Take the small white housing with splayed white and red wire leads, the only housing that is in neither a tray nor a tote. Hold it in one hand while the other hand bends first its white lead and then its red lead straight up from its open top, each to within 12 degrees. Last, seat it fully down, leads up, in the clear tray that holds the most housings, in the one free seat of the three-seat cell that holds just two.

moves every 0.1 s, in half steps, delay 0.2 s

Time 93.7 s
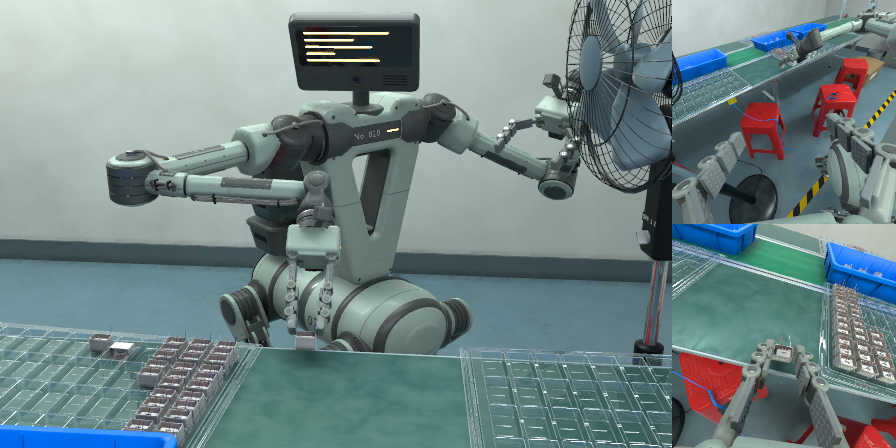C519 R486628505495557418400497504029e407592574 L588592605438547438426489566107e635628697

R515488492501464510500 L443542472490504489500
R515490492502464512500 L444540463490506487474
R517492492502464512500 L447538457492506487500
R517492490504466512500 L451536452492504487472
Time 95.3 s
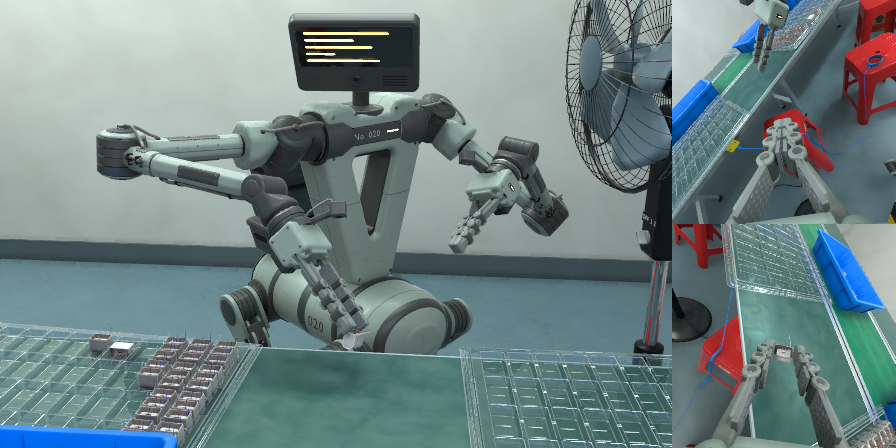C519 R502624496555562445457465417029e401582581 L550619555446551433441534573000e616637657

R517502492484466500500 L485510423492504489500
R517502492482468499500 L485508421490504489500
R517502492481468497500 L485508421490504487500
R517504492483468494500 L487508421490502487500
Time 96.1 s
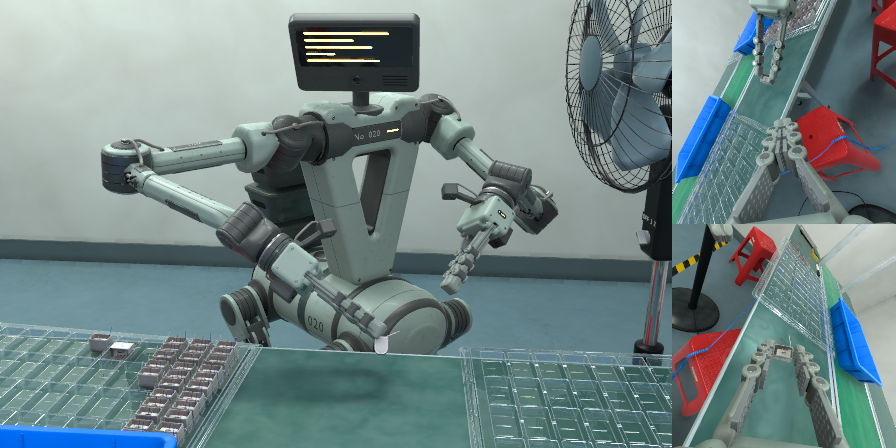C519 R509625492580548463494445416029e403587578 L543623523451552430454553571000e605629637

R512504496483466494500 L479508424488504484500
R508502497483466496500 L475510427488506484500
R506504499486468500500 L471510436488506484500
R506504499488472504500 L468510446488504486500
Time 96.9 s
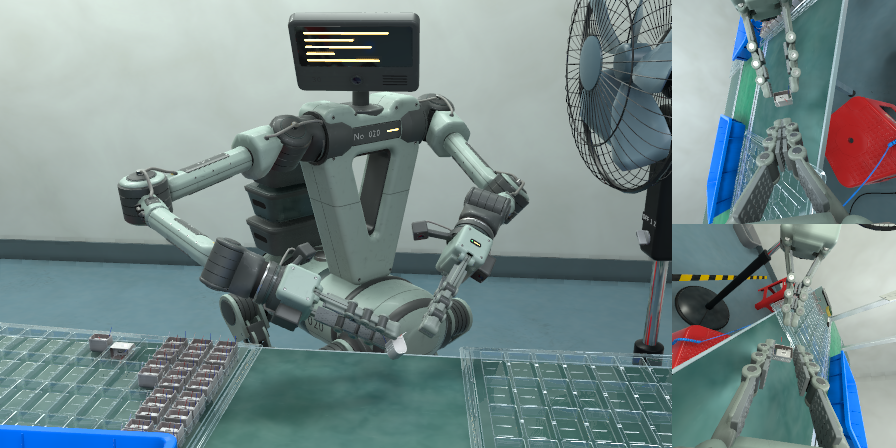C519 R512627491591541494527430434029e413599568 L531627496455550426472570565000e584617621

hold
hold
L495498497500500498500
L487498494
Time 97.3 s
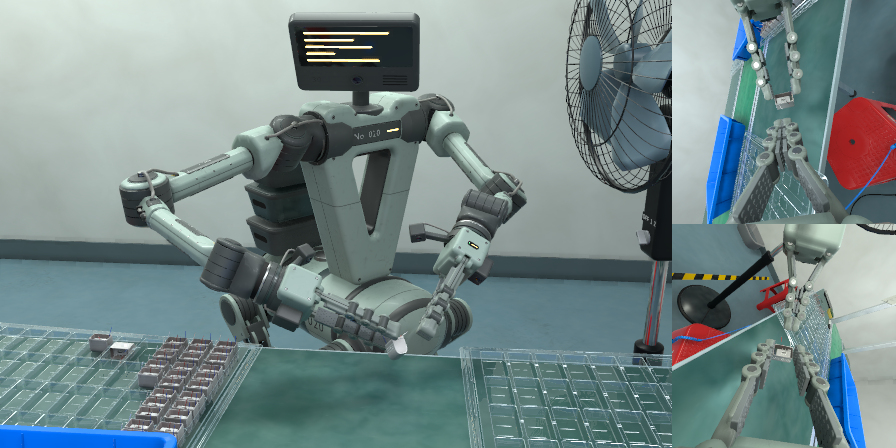C519 R512627491591541494528429435029e414599568 L530627496455550426471570565000e582616620

L481494497
L480492499
L478490499
L478490499
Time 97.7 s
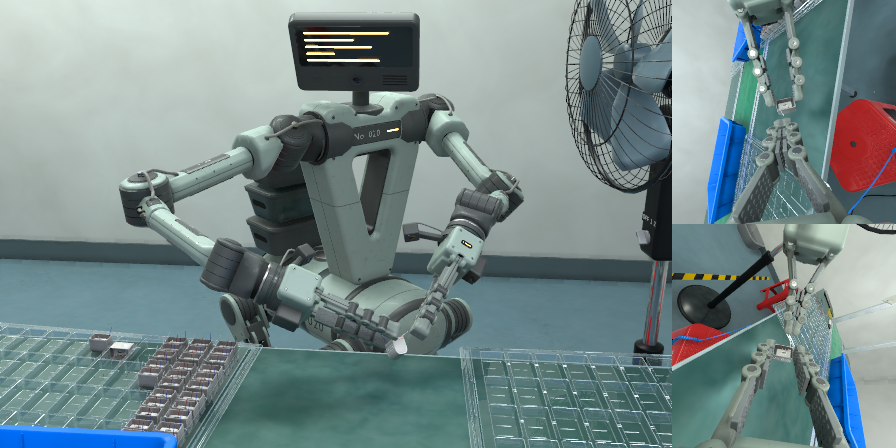C519 R512627491591541494528429435029e414599568 L527626495456550426472571565000e581615619

L484494500
L490498499
hold
hold
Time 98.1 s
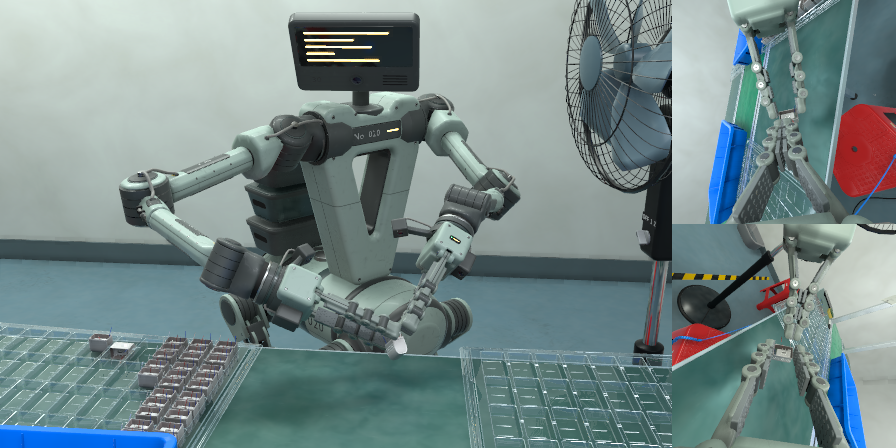C519 R512627491591541494528429435029e414599568 L523625495456550426472571565000e579614618

L500500500
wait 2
L506500501
L511500505
L517504506
L519508505
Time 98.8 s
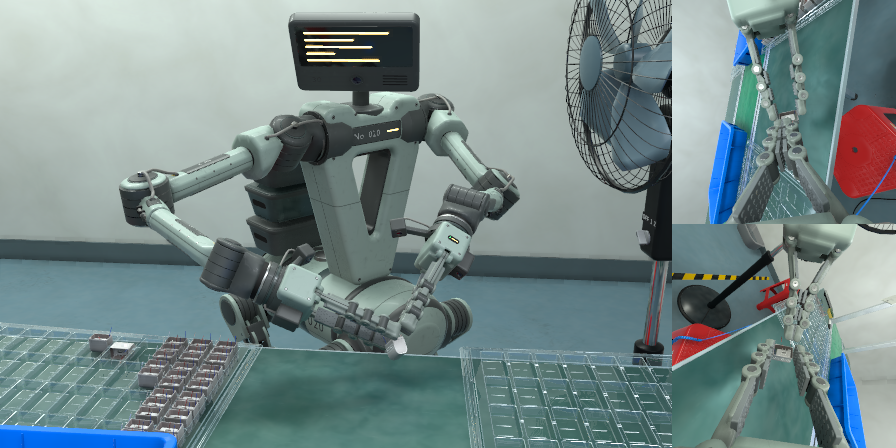C519 R512627491591541494528429435029e414599568 L524625495456550426472571565000e579614618

L514514502
L508516499
L498514498
L488508498
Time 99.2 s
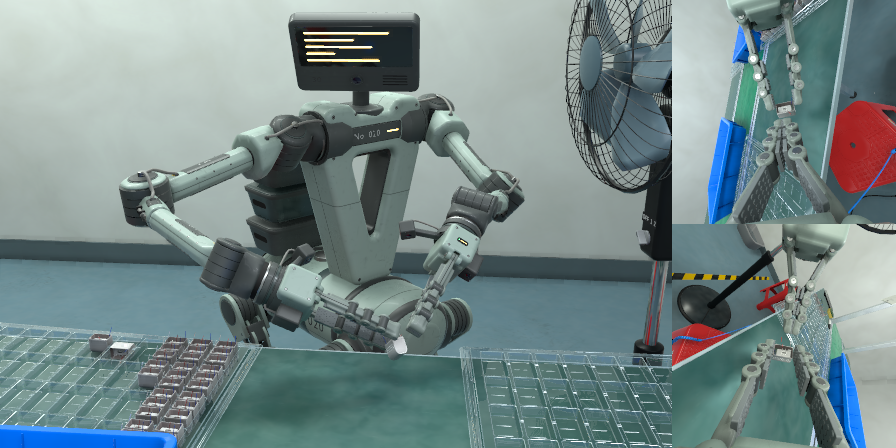C519 R512627491591541494528429435029e414599568 L527626496456550426472571565000e581616619

L482500499
L482494501
L484492500
L488496500
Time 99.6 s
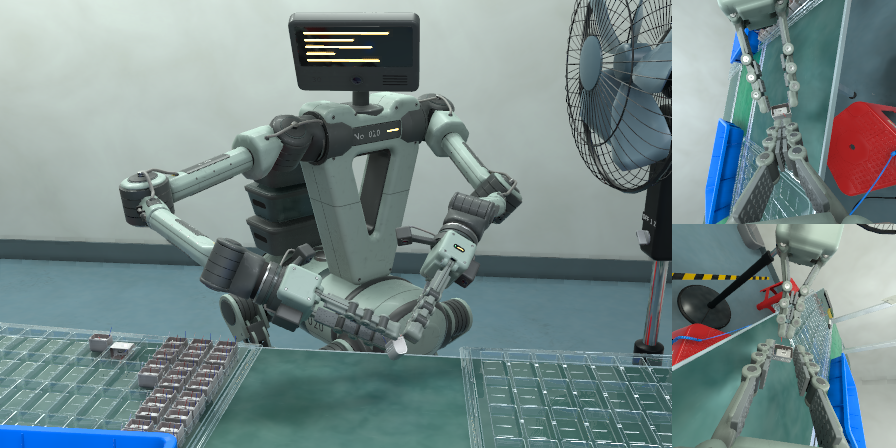C519 R512627491591541494528429435029e414599568 L525628495456550426472571565000e580616619

hold
hold
hold
hold
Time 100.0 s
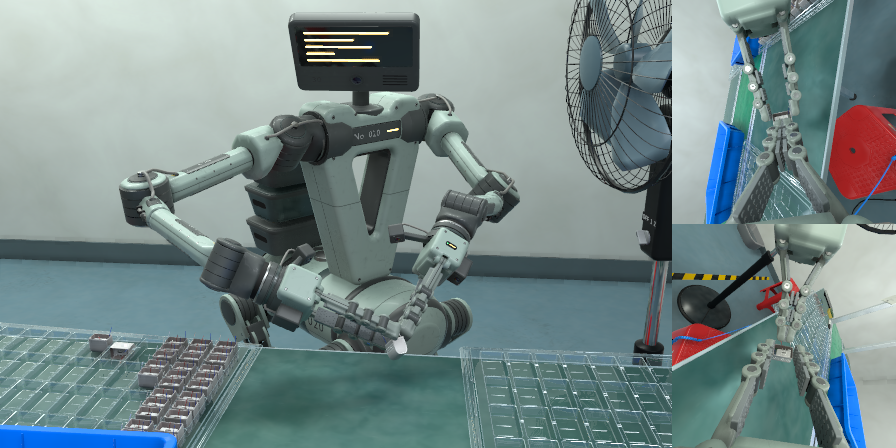C519 R512627491591541494528429435029e414599568 L522627495456550426472571565000e579615618

hold
R496496499502504498500 L509500505
R488490498506512497500 L520498509e513514508
R477482497507522495500 L530498512
R469478496509528491500 L536496515
R463478493511530490500 L543494518
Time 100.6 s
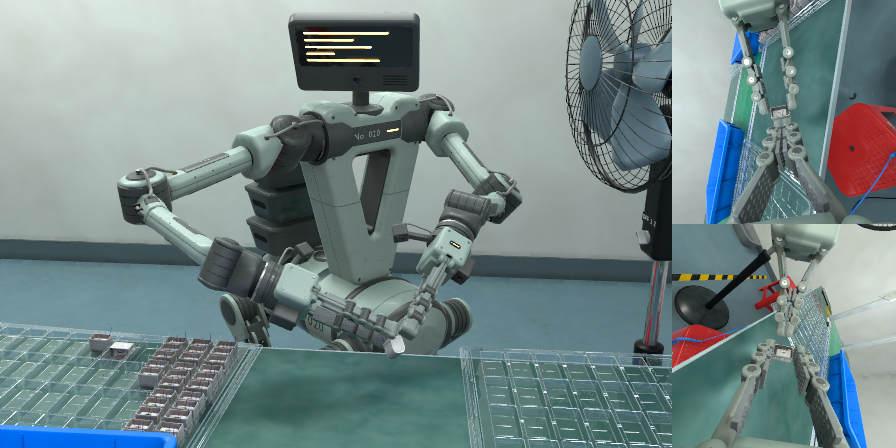C519 R511626490591541491524430433029e412598569 L525627496456550426472571565000e580617619

R460478492513532490500 L541494518
R458478492513532490500 L536494515
R456482492513532490500 L530492512
R454484492511532490500e475462538 L521494509
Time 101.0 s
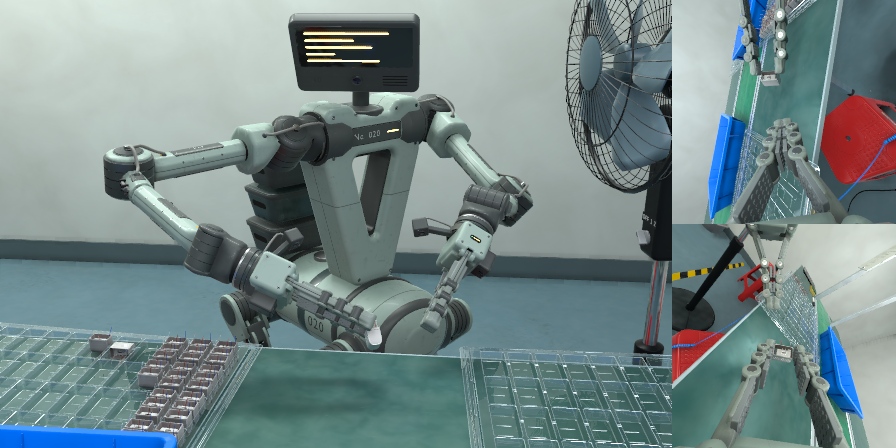C519 R503621489589536473503435424029e404588577 L533626500456550426472571565000e587619623

R452484493511532492500 L513496506
R450484491511532490500
R448488491513530490500
R448488491513532490500
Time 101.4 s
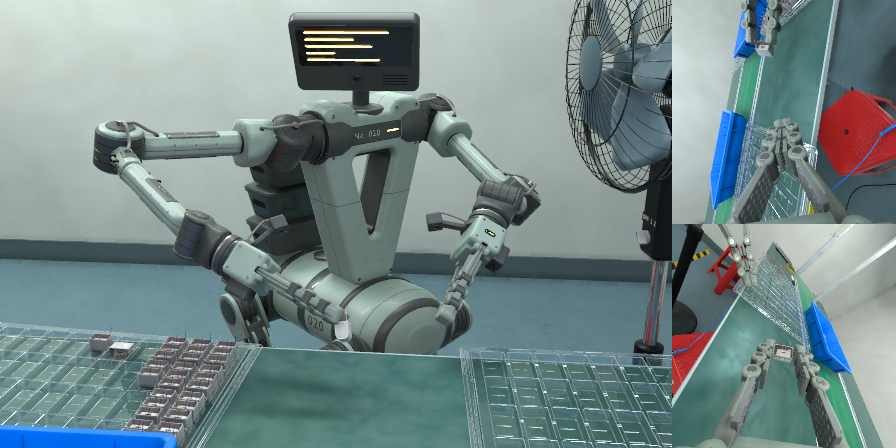C519 R492616487581532452475444421029e397577588 L539625502456550426472571565000e592619625

R448488491511532492500
R449490493511532492500
R446492491513532490500
R446494491513532490500
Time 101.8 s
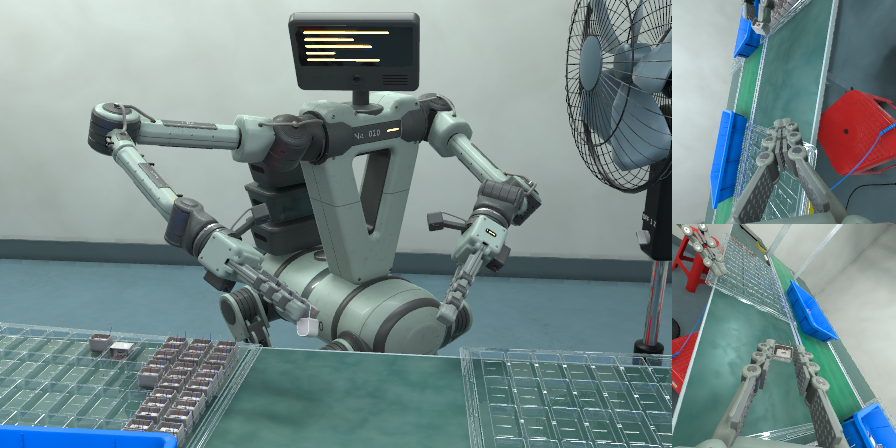C519 R480614485570532436453454425029e395571595 L538625502456550426472571565000e591619625

R446494491511532490500
R446494491511532490500
R446496491511532492500
R449498493513532492500
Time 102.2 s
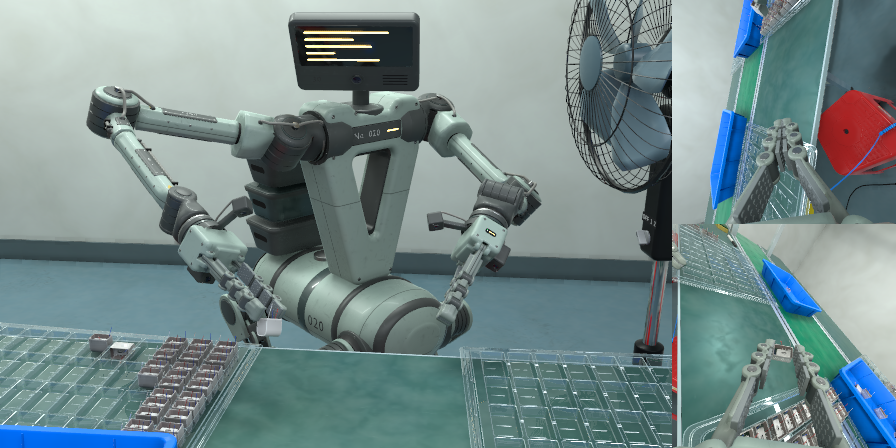C519 R470613484557533425434463434029e394566600 L538625502456550426472571565000e591619625

R451498493513532490500
R451500493511532490500
R451502493511532490500
R452502493511532490500
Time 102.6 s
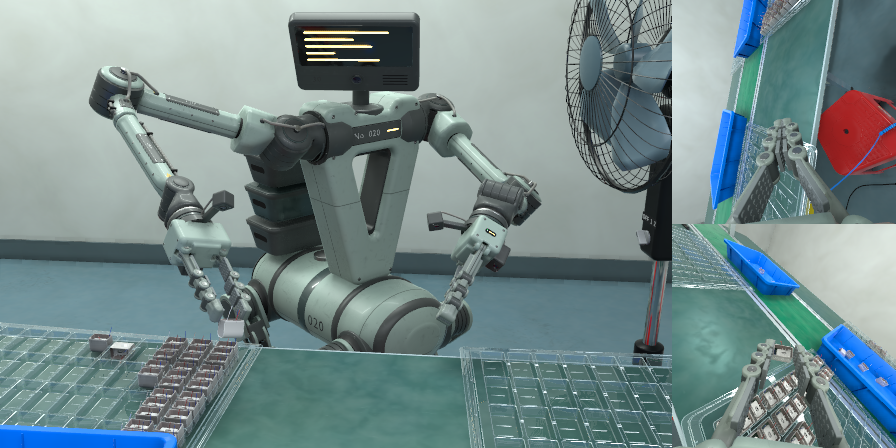C519 R458612482539537416417474450029e396557602 L538625502456550426472571565000e591619625

R457502494513532492500
R459504496513532492500e525464492
R459504496511532490500e523472491
R461506493511534490500e526470486
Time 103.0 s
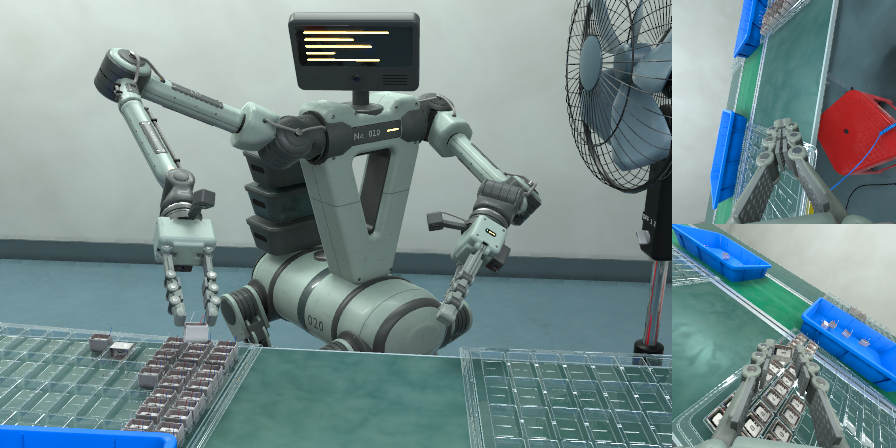C519 R447613480521543412406484470029e400549602 L538625502456550426472571565000e591619625

R465506495511534490500
R467508497513532490500
R469510496513530492500
R477510497511530492500
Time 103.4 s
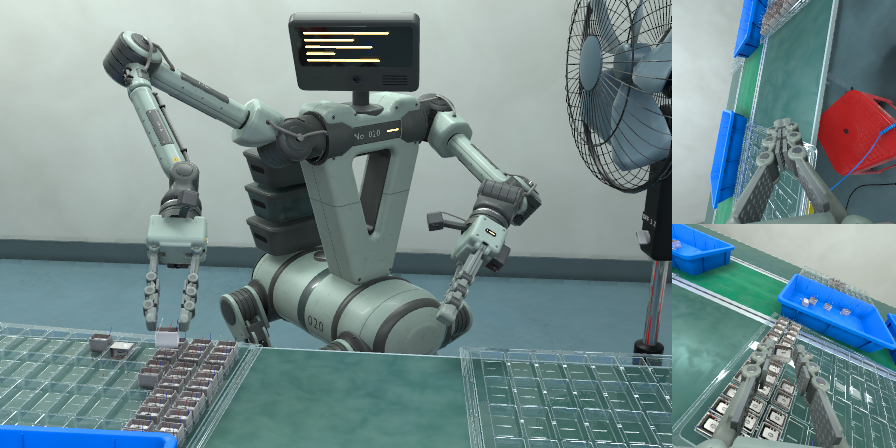C519 R439614479501550413400493495029e406542600 L538625502456550426472571565000e591619625

R480510499509528493500
R482516499505518495500
R486520500
R492516499
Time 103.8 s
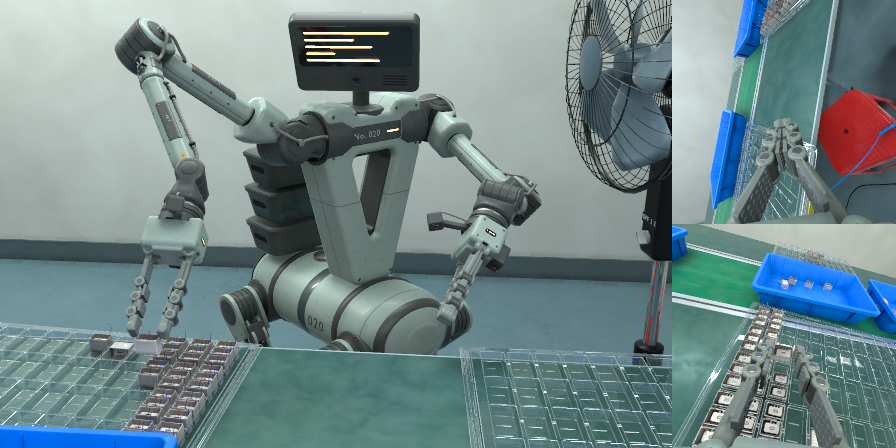C519 R432616479484558420402499519029e413537594 L538625502456550426472571565000e591619625

R496504499500500500500
hold
hold
L500500500
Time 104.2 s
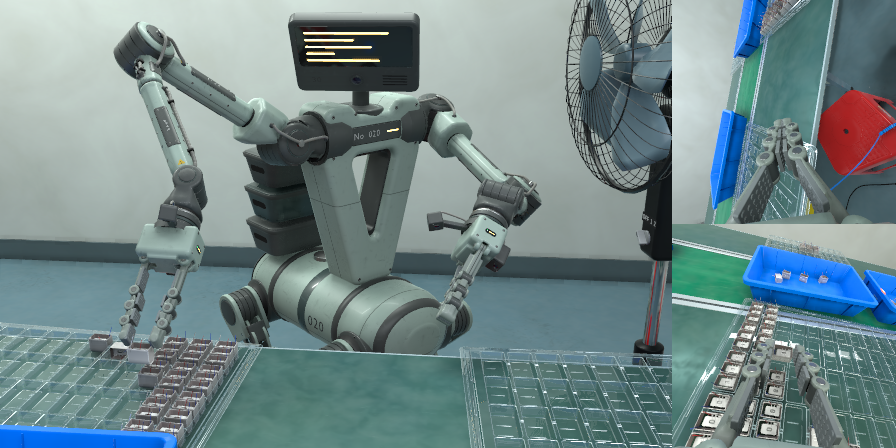C519 R431619479484558420402500520029e412538594 L538625502456550426472571565000e591619625

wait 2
R500510500
R500520500
R500530502
R500532502
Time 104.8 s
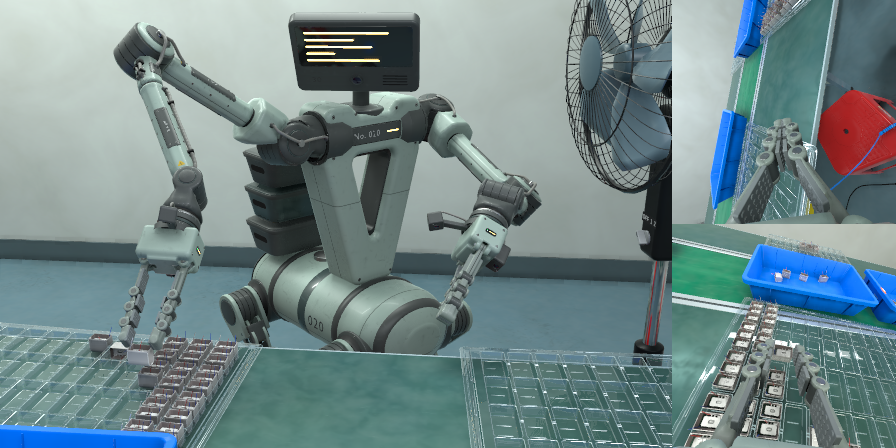C519 R431620479484558421402500520029e412539593 L538625502456550426472571565000e591619625

R500528500
R500522500500500498500
R498518502499500494500
R496514501498500488500
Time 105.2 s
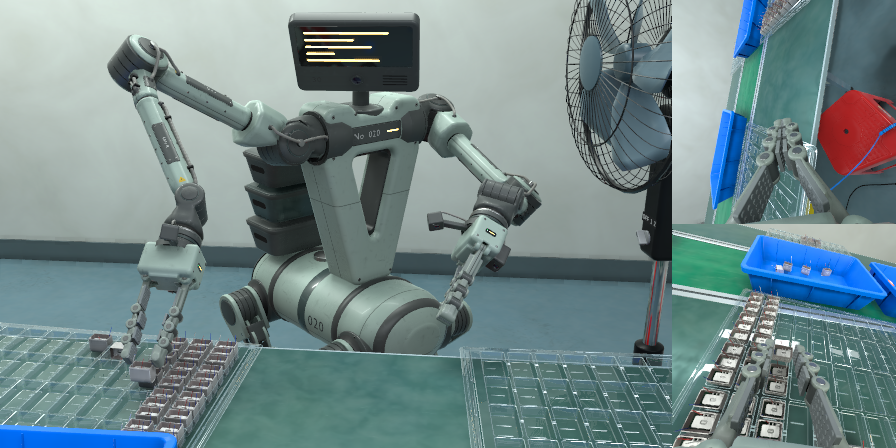C519 R431627479484558420402500520029e409545591 L538625502456550426472571565000e591619625

R496512501498500484500
R496512501498500486500
R496510501497500490500
R498506500497500492500
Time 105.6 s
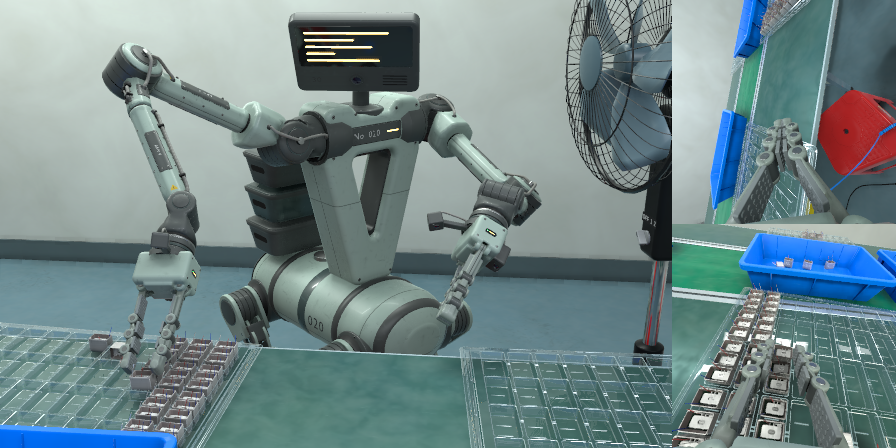C519 R430630479489559420402509520029e406547592 L538625502456550426472571565000e591619625

R500502500499500496500
hold
R500500500
hold
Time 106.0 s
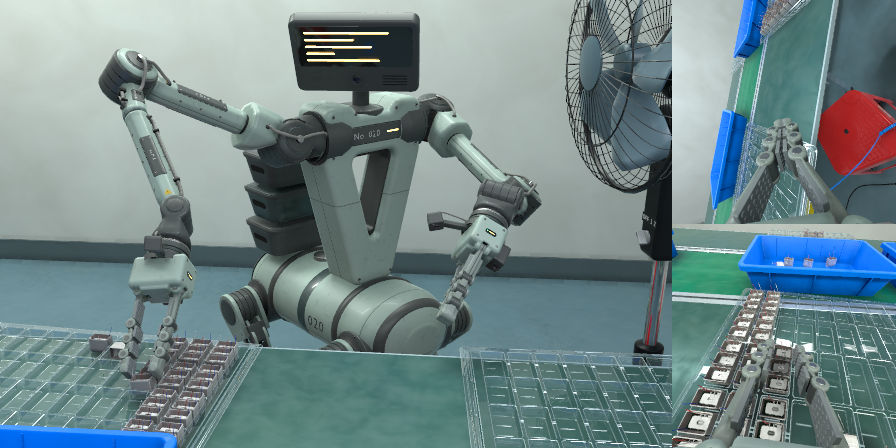C519 R430631479492558419403514520029e404550593 L538625502456550426472571565000e591619625

R500502500500500500510
R500500500500500500506
hold
hold
hold
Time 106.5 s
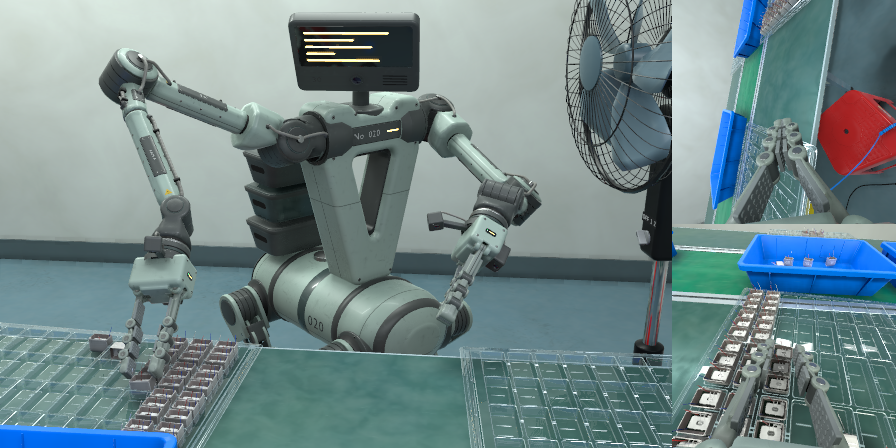C519 R430631479492558419403514520030e404550593 L538625502456550426472571565000e591619625

hold
hold
R500492502
R500480502
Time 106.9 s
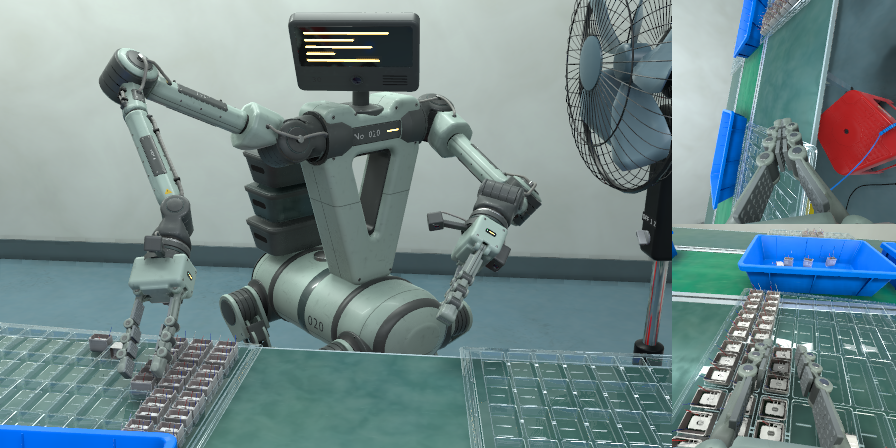C519 R430631479492558419403514520035e404550593 L538625502456550426472571565000e591619625

R501462508501500504500
R502448514501500506515e521452519
R505444523501500510500e526446527
R507452533504500512525e531444530
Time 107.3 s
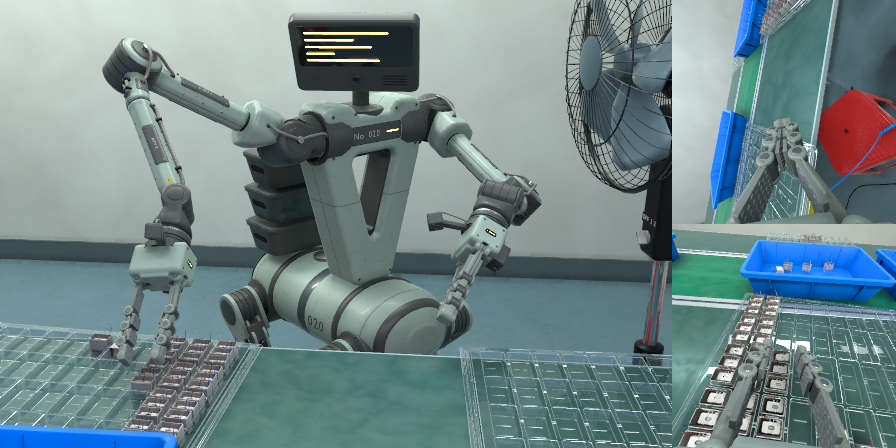C519 R430623481490558419403511520035e407542596 L538625502456550426472571565000e591619625

R508458541504500512500
R508466545502500512500
R507480535501500508500e508476527
R503490522503500504500e498492516
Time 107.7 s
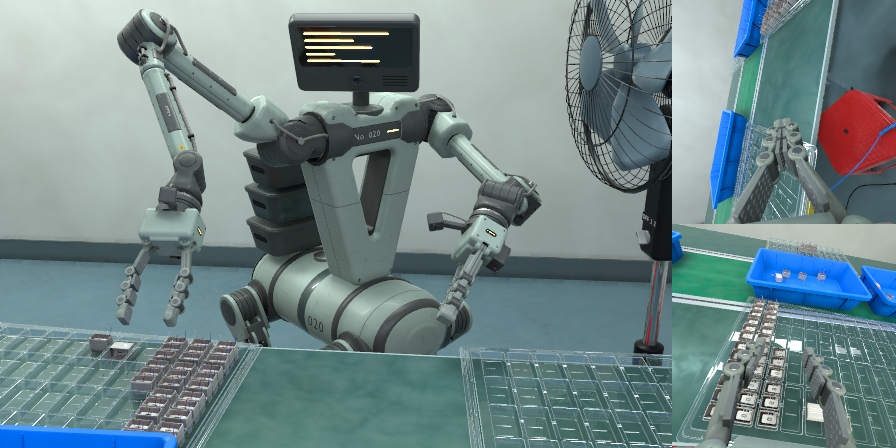C519 R431614488486558420402503520060e412533602 L538625502456550426472571565000e591619624

R501496510
hold
hold
hold
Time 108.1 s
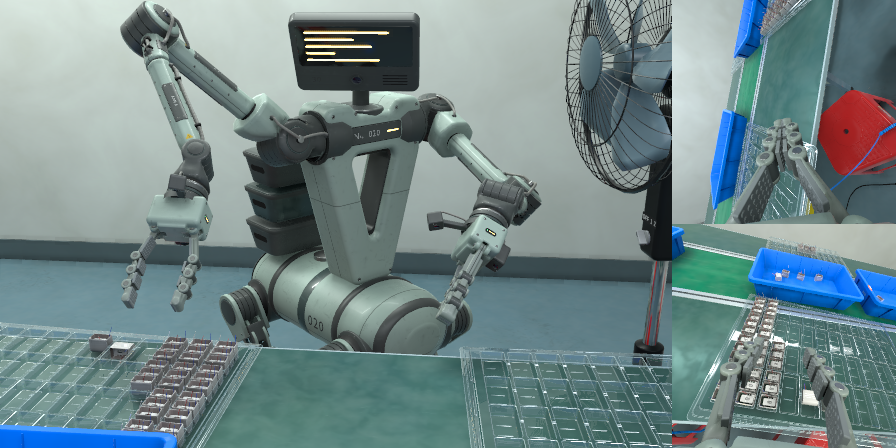C519 R432612493484559421402500520060e413530606 L538625502456550426472571565000e591619625

hold
hold
hold
hold
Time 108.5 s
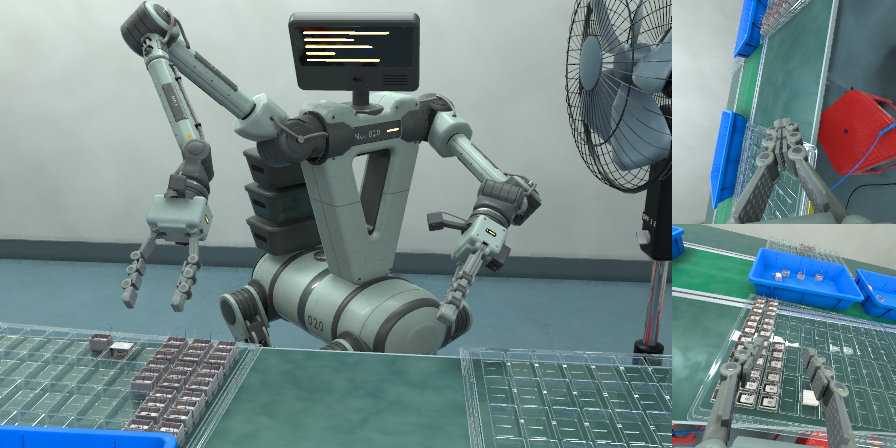C519 R432612493484559421402500520060e413530606 L538625502456550426472571565000e591619625

hold
hold
hold
hold
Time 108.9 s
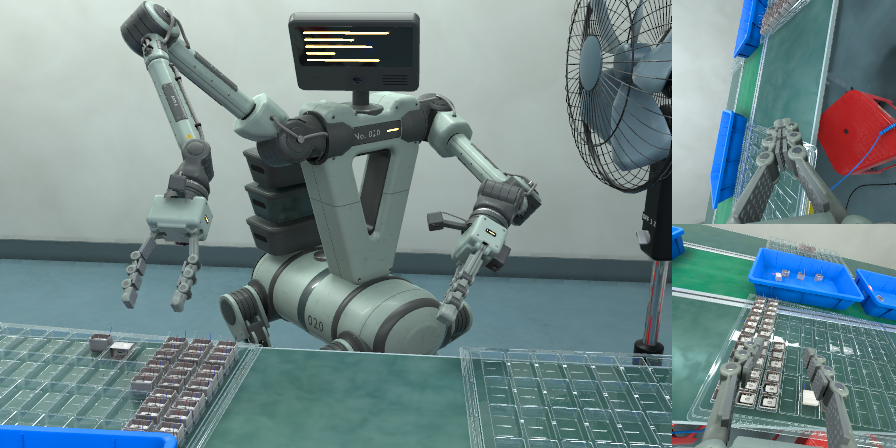C519 R432612493484559421402500520060e413530606 L538625502456550426472571565000e591619625

done
